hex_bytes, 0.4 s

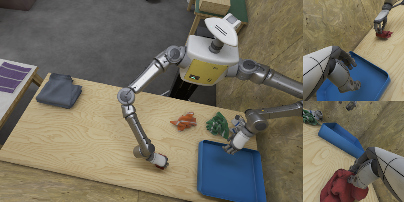R 169 1074 33, 32 94 -14, 86 -35 -36, 5, tips 16 34 135, 26 54 136, 6 57 138, -11 53 132. L 549 896 133, 0 100 0, 55 0 83, 43, tips 14 -21 134, 25 -80 135, 6 -81 135, -11 -81 131. Base. Camera 1150, 7 90 42, 100 -8 0

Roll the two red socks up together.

80672576F5247D885FFFF8027FE7F28008008008008008008008008008057FF7FF800800800955800800800800800800800800800800800800800800800
